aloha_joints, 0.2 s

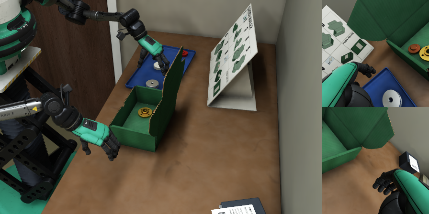R joints 37 77 -49 122 52 -51 36, 454 -266 899, -1 0 -100, 97 24 -1, 56, tips 15 12 125, 21 82 125, 4 82 125, -12 83 121, -27 85 110. L joints 17 44 -19 114 37 -70 18, 491 236 876, -1 0 -100, -97 23 1, 96, tips 15 13 123, 24 -106 124, 7 -106 125, -10 -40 66, -21 -39 59. Torso joints 287. Base. Camera 788 -924 1656, -17 75 -64, 98 22 0
[0.296, 0.776, -0.324, 1.985, 0.651, -1.230, 0.312, 1.00, 0.015, 0.013, 0.123, 0.024, -0.106, 0.124, 0.007, -0.106, 0.125, -0.010, -0.040, 0.066, -0.021, -0.039, 0.059, 0.645, 1.343, -0.847, 2.126, 0.911, -0.897, 0.626, 0.58, 0.015, 0.012, 0.125, 0.021, 0.082, 0.125, 0.004, 0.082, 0.125, -0.012, 0.083, 0.121, -0.027, 0.085, 0.110, 0.287, 0.000, 0.000, 0.000]

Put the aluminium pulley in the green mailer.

[0.277, 0.776, -0.335, 1.951, 0.665, -1.174, 0.262, 0.92, 0.015, 0.002, 0.124, 0.024, -0.095, 0.125, 0.007, -0.099, 0.125, -0.010, -0.040, 0.066, -0.021, -0.040, 0.058, 0.645, 1.342, -0.847, 2.125, 0.910, -0.897, 0.626, 0.58, 0.015, 0.012, 0.124, 0.021, 0.083, 0.125, 0.004, 0.082, 0.125, -0.012, 0.082, 0.121, -0.027, 0.085, 0.110, 0.287, 0.000, 0.000, 0.000]
